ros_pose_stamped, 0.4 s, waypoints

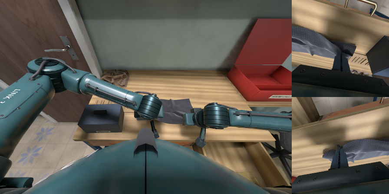R 355 -209 835, 42 1 -91, -1 100 1, 3. L 376 -12 863, 44 0 -90, 0 100 0, 2. Base. Head 0 49. Camera 107 0 1298, 66 0 -75, 0 -100 0
right_pose: {position: {x: 0.3555, y: -0.2087, z: 0.8347}, orientation: {x: -0.004, y: 0.977, z: 0.005, w: 0.215}}
right_gripper: {position: 0.0025}
left_pose: {position: {x: 0.3763, y: -0.0115, z: 0.8634}, orientation: {x: 0.000, y: 0.974, z: -0.001, w: 0.228}}
left_gripper: {position: 0.0023}
base: {forward: 0.0000, left: 0.0000, turn_left: 0.000}
head: {pan: -0.001, tilt: 0.851}

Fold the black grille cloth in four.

right_pose: {position: {x: 0.3520, y: -0.1847, z: 0.8096}, orientation: {x: -0.004, y: 0.977, z: 0.005, w: 0.215}}
right_gripper: {position: 0.0000}
left_pose: {position: {x: 0.3663, y: -0.0028, z: 0.8377}, orientation: {x: -0.001, y: 0.976, z: 0.000, w: 0.220}}
left_gripper: {position: 0.0000}
